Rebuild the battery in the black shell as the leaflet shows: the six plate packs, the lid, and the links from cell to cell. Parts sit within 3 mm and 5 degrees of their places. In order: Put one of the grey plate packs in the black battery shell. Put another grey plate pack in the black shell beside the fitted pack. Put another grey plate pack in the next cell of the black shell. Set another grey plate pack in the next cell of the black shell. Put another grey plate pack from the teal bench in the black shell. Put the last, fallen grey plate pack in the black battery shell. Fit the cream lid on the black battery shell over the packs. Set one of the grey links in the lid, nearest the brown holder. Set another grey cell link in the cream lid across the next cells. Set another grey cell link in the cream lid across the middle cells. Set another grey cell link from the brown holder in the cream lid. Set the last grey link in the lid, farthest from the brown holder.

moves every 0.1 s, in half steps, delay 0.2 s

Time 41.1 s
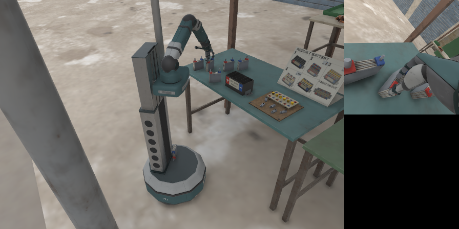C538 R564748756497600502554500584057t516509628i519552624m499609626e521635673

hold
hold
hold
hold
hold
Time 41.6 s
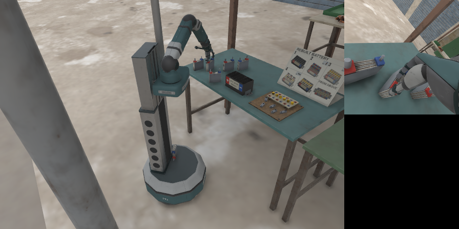C538 R564747756497600502554500584057t516509628i519552624m499609626e521635673

hold
hold
hold
hold
hold
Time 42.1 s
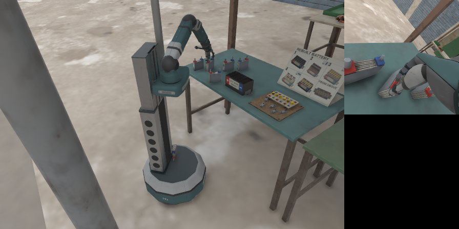C538 R564747756497600502554500584057t516509628i519552624m499609626e521635673

hold
hold
hold
Ri502507501
hold
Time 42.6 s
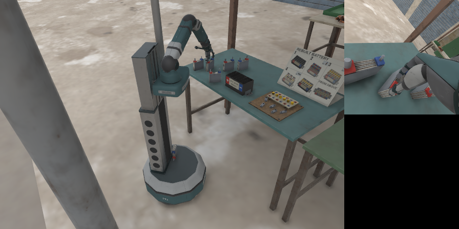C538 R564747756497600502554500584057t516509628i519552624m499609626e521635673

Ri501510502
Ri500515503
Ri500515503
Ri501515502
Ri501515501
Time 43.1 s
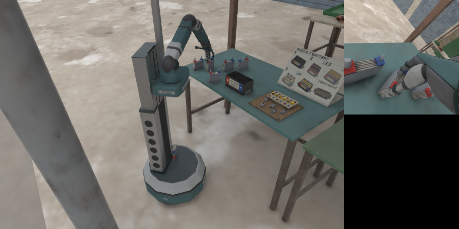C538 R564747756497600502554500584066t516509628i520570628m499609626e521635673

Ri501515500
Ri501515499
Ri500515497
hold
hold
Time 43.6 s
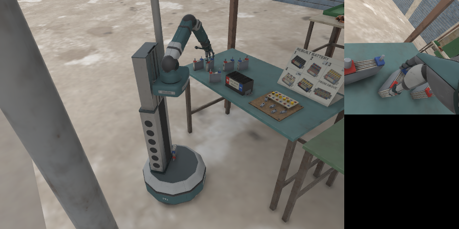C538 R564748756497600502554500584077t516509628i522594628m499609626e521635673

hold
hold
hold
hold
hold
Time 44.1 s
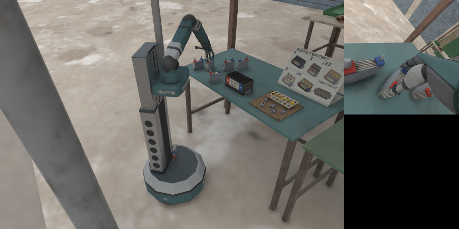C538 R564748756497600502554500584078t515509628i521595627m499609626e521635673

R500496497
R500498497499498498500
R502500499497498500500
R502502499
R500502497498494497500
